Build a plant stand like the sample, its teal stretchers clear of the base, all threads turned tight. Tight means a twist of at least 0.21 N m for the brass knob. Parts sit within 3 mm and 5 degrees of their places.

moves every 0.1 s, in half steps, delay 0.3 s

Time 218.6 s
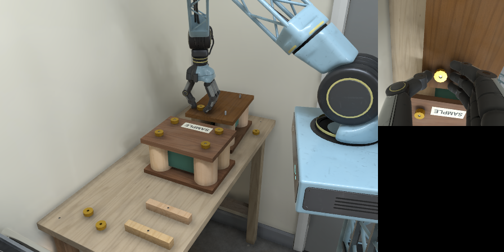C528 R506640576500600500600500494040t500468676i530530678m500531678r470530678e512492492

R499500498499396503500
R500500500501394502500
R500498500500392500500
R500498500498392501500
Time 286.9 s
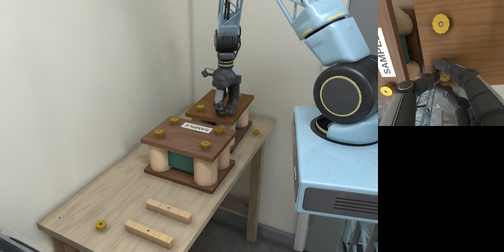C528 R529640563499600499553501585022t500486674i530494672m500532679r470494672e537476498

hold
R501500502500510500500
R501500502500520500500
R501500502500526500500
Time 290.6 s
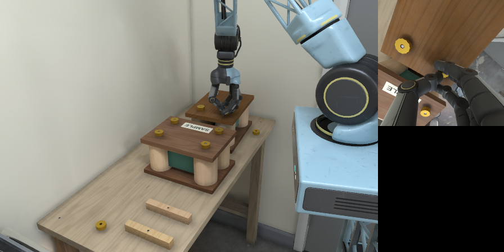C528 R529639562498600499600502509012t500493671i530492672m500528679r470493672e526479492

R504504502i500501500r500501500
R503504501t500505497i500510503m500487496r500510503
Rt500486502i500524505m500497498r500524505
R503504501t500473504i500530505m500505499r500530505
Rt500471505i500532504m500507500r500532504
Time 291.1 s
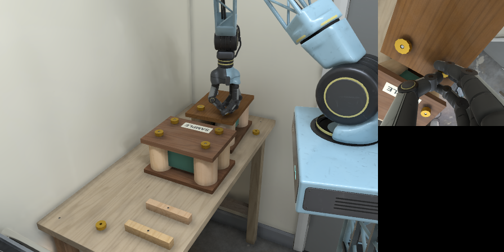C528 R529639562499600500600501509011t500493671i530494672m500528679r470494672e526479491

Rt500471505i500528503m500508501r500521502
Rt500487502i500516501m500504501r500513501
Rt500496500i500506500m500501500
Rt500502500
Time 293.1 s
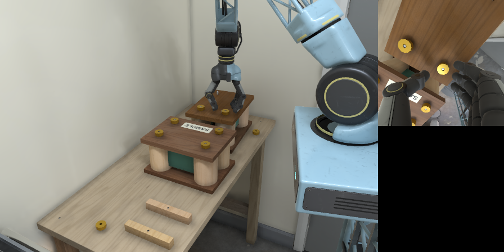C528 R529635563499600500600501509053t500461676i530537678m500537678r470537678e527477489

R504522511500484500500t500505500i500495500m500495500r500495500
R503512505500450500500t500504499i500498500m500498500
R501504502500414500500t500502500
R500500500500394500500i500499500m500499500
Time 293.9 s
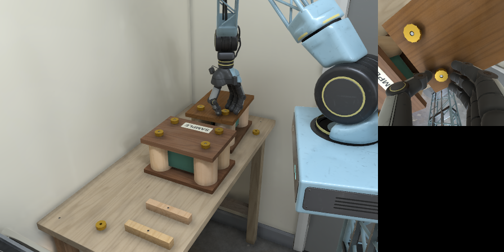C528 R530640565500600500567500574040t500467676i530531678m500531678r470531678e534477497

R499498498499384503500
R500500500499384503500
R500502500498384501500
R500500500498384501500
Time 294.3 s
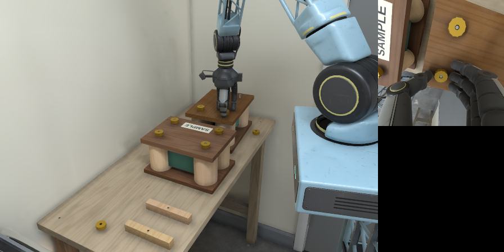C528 R530640565500600500491500600040t500468676i530531678m500531678r470531678e545475502

R499498498498388501500
R502498499501422502500
R500500500501464502500
hold
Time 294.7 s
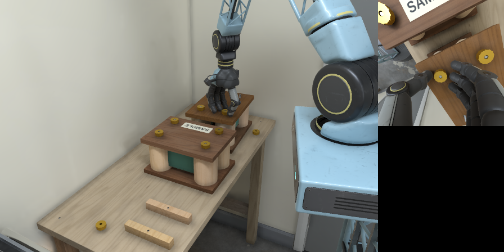C528 R530640565500600500421500561040t500468676i530531678m500531678r470531678e555474507

hold
R502502499500504500500t500502500i500499500m500499500r500498500
R503502498t500505500i500496500m500495500r500495500
R503500498500504500500t500506500i500495500r500494500
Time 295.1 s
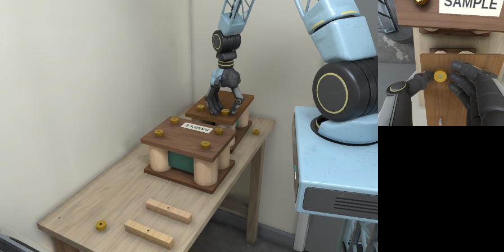C528 R530640565500600500412500547040t500468676i530531678m500531678r470531678e558474508

R504500500t500506500i500495500m500495500r500494500
R503500498500504500500t500506500i500495500m500495500r500494500
R503500498t500506500i500495500m500495500r500494500
Rt500506500i500495500m500499500r500494500
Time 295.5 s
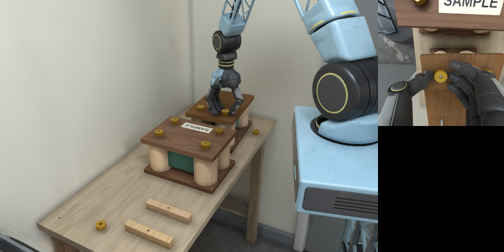C528 R530640565500600500413500549032t500472676i530527678m500527678r470526678e558474508

R503500498499506498500t500500499i500495500r500494500
R503500498499518498500i500495500m500500499r500494499
R503500498500532500500t500499499i500495500r500494499
R502500496500540500500i500495500r500495500
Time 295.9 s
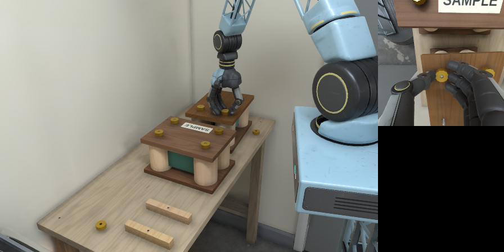C528 R531640564500600500414500551026t500477677i530521678m500526679r470520678e557474508

R502500496500542500500i500495500r500496500
R501500497500542500500i500495500m500498499r500496500
R502500499502542499500i500495500m500498499r500495500
R502500499502542499500i500495500m500498499r500495500
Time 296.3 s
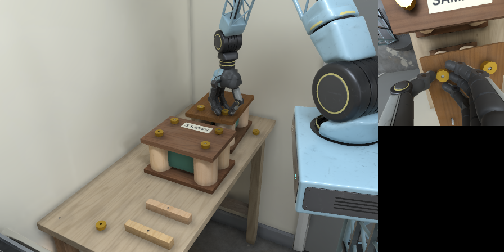C528 R531640564500600500430500572030t500476676i530515678m500529679r470513678e554474506

R498500497500540500500i500495500m500499499r500496500
R499500498500540500500i500500499r500500499
R499498498500540500500t500510497i500496498m500493498r500496498
R497498499500542500500t500520492i500492496m500488497r500492496
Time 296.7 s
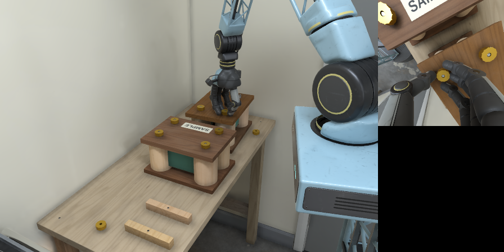C528 R531640564500600501451499587031t500476675i530510678m500530678r470508678e551474504

R497500499500542500500t500526489i500488495m500484496r500488495
R498500501500540500500t500521491
R497498502502540499500t500520491i500493497m500482495r500493497
R498498504502542499500m500480495
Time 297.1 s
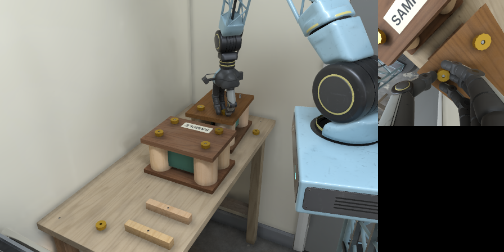C528 R531641563500600500482500598024t500483673i530503675m500530678r470501675e547474503

R496500505500540500500m500479494
R500500500500494500500i500498500m500478494r500498500
Rm500477493
Rt500518492
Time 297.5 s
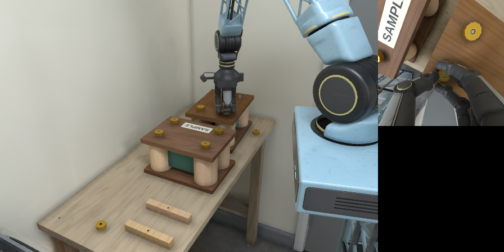C528 R530640563500600500509500600024t500484673i530496672m500532679r470495672e543475501

hold
hold
R499500503500510500500i500499500m500475493r500499500
R499500503500520500500
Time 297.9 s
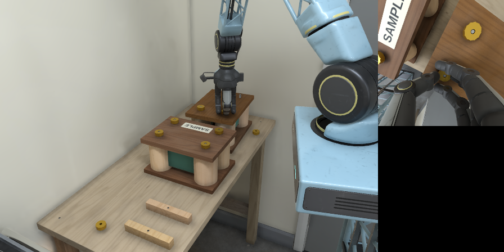C528 R530640563500600500500500600023t500486673i530495672m500532679r470493672e544474501

R498500501500524500500
R500500500500524500500
R501500502500526500500
R501502502502526499500
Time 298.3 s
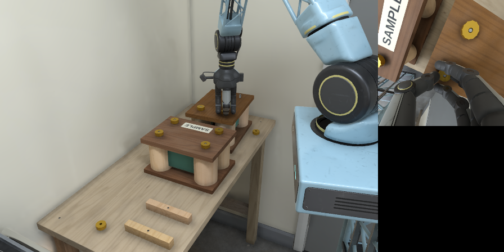C528 R530640563500600500509500600023t500486673i530494672m500532679r470493672e543474500

R498502501502526499500m500473492
R497502502500524500500
R497502502500516500500r500499500
Rt500517493i500499500
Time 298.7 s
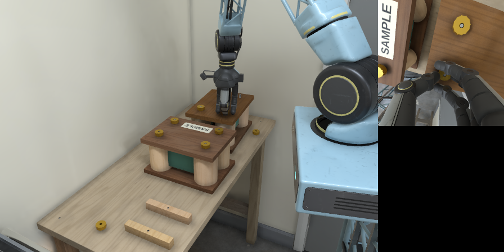C528 R530640562500600500526500597023t500486673i530494672m500532679r470492672e540475499

hold
R498502504m500473491
R498502504500502500500
R498502504500510500500i500499500r500499500
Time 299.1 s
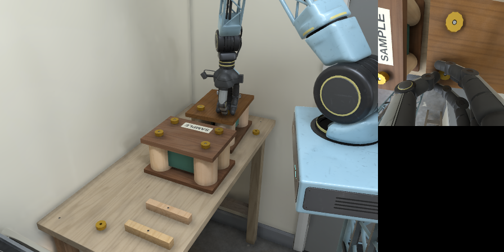C528 R530640562500600500535500594022t500486673i530494672m500532679r470492672e539475498

R498502501500520500500
R498500501502528499500
R498500501502528499500
R499500503502518499500
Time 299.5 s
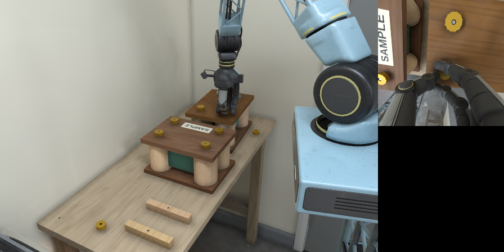C528 R530640562500600500539500592022t500486674i530493672m500532679r470491672e539475498

R499502503
R499502503m500472491
hold
R499502503500502500500
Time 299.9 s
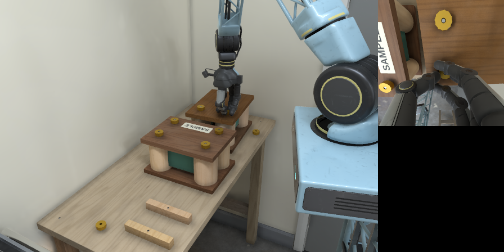C528 R530640562500600500552500585021t500487673i530492672m500531679r470491672e537475497

R499502503500512500500
R499502503500522500500
R501502502502528499500
R500502500502528499500
hold
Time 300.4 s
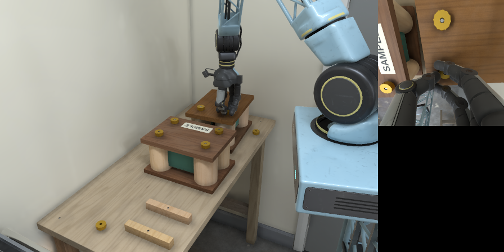C528 R530640562500600500557500582020t500487674i530492672m500531679r470491672e536476496

R499504503500508500500
Rt500516492i500499500m500481495r500499500
Rt500515493
R495506503t500512494m500487496
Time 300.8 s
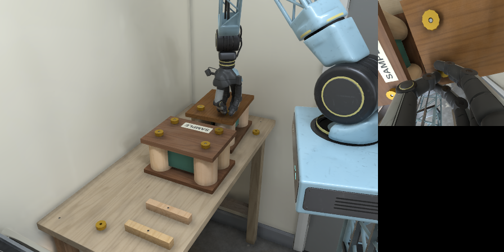C528 R531639562500600500569500572009t500492671i530492672m500525678r470491672e534476495

R498506501t500503499m500495499
R500504500t500499500i500501500m500499499r500501500
Rt500498500i500502500m500499499r500502500
Rt500497500m500500499
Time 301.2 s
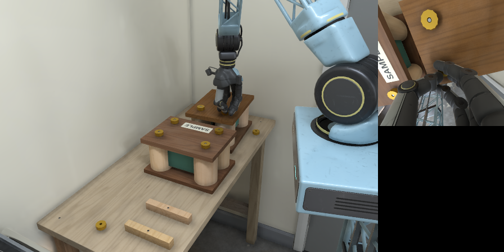C528 R531639561500600500569500572009t500494671i530492672m500526679r470490672e534476495

Ri500503500r500503500
Rt500495501i500504501m500502500r500504501
Rt500488503i500512503m500506500r500513503
Rt500478505i500515503m500511500r500522505
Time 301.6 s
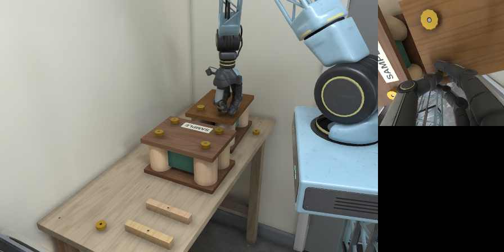C528 R531639561500600500569500572012t500492671i530493672m500528678r470491672e534476495

Rt500471505i500535506m500514500r500529505
R502504499500498500500t500478503i500537506m500512500r500521503
Ri500538506m500509500r500520501
Rt500496500i500546506m500504500r500514501
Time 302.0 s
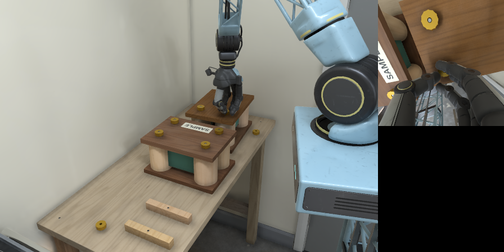C528 R531639561500600500569500572038t500475675i530501671m500537678r470511676e534475495

Ri500541504m500501500
R503508501t500501500i500540504m500498500
Ri500499501m500497500
Ri500484502m500497500
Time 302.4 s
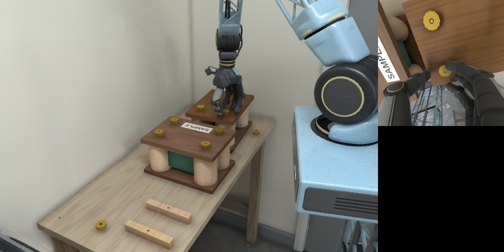C528 R531639561500600501569500573058t500463676i530533676m500544678r470530678e535475495

Ri500479501m500497500r500501500
Rm500497500
Rm500497500
R500498500t500496500i500502500m500501500r500505500
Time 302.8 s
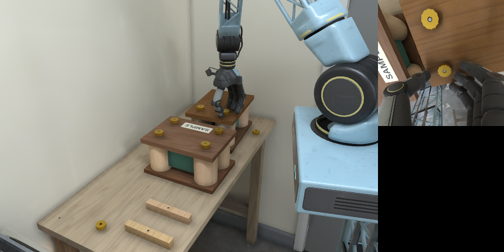C528 R531639561500600500569500573055t500464676i530543678m500542678r470532678e534476495

R500494500i500503500m500501500
R500490500t500497500m500501500
R501484497m500499500
R501484497m500498500
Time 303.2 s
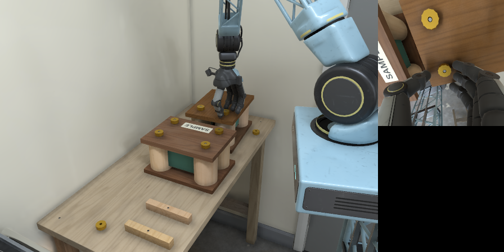C528 R531639561500600500569500573055t500462676i530536678m500541678r470536678e534475495

R502486499m500497500
R500490500
hold
hold
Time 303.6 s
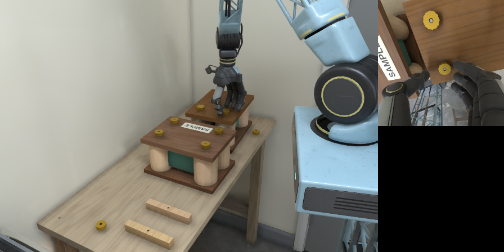C528 R531636561500600500569500573055t500461676i530537678m500540678r470538678e535474493

hold
R500502507t500501500i500499500m500498500r500498500
R498504513t500505500i500495500m500495500r500495500
R497508518m500495500
